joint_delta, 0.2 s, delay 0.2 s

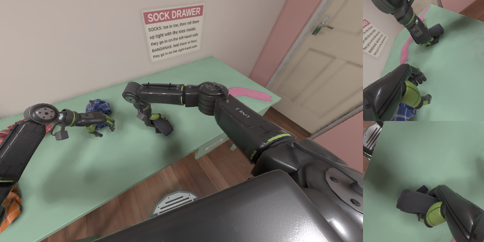R joints 77 3 -88 66 71 -99 -28, 488 -51 221, 2 -79 -61, -1 61 -79, 21, tips 14 29 124, 21 65 125, 4 65 125, -13 66 122, -28 68 109. L joints 44 46 -37 91 83 -75 -41, 507 225 232, 1 0 -100, -39 92 -1, 38, tips 15 -20 124, 21 -73 125, 4 -73 126, -12 -73 122, -28 -76 109. Torso joints 399. Base. Head -18 52. Camera 95 -21 723, 58 -19 -79, -31 -95 0

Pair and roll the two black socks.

R501499501498501499499503t501497501i500503499m500502501r500502500l500502500 L500500500500500500500501t500500500i500500500m500500499r500500500l500500500
